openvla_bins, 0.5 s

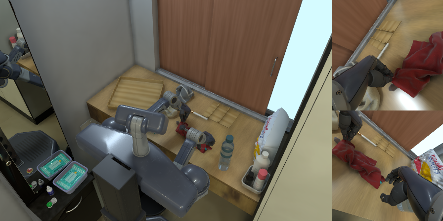R 209 199 1687, 1 69 72, 65 -55 52, 40, tips 15 20 124, 21 74 125, 4 75 125, -13 75 122, -27 77 109. L 109 58 1892, -10 74 67, -87 26 -42, 0, tips 14 -41 125, 24 -49 125, 4 -48 126, -12 -47 121, -28 -49 110. Base. Camera 2235, -1 -70 -72

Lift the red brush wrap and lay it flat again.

128 128 128 128 128 128 107 128 128 128 128 128 128 128 128 128 128 128 128 128 128 128 121 119 114 132 136 126 0 128 128 128 128 128 128 128 128 128 128 128 128 128 128 128 128 128 128
